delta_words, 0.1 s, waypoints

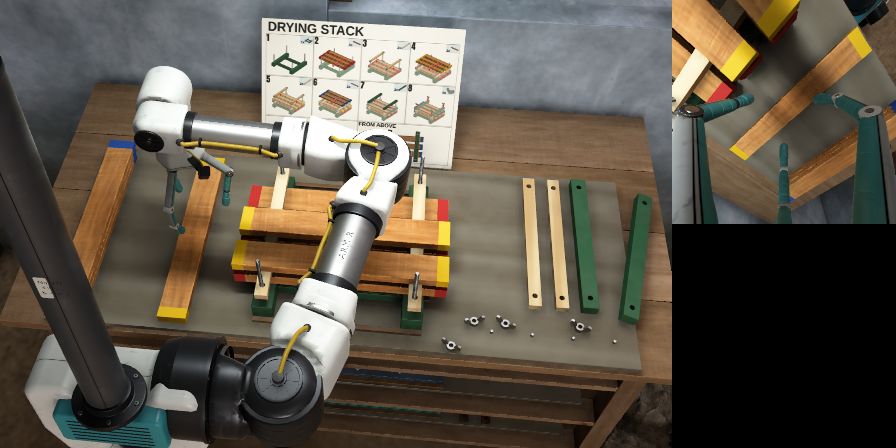R -287 1179 912, 1 100 0, -99 1 -17, 102, tips 0 -58 199, 49 28 200, -50 28 200. Base. Camera 1302, -1 81 59, 100 1 0

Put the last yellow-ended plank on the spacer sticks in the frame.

R left 21 down 28 away 7 cw 9 tipleft 1 open 1t500500500i499500500m500500500 B500500500
